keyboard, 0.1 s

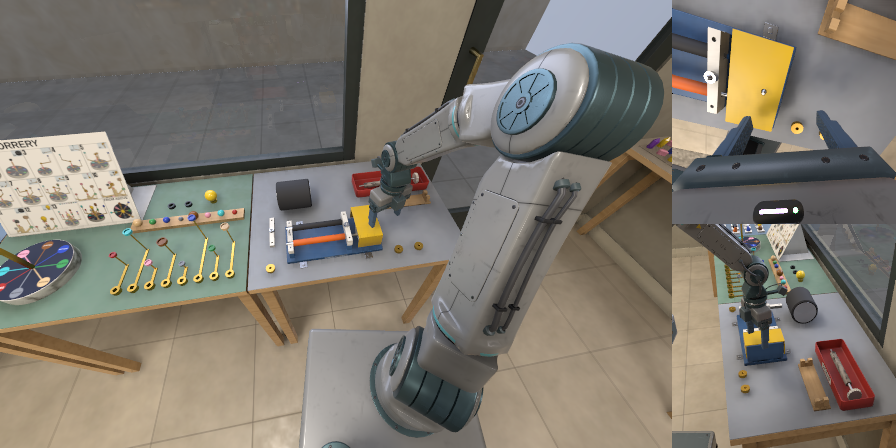R 149 582 486, -1 100 0, 87 1 50, 85. Base. Camera 695, 0 79 62, 100 0 0

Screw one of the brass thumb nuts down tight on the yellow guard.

> d18 f4 s6 q7
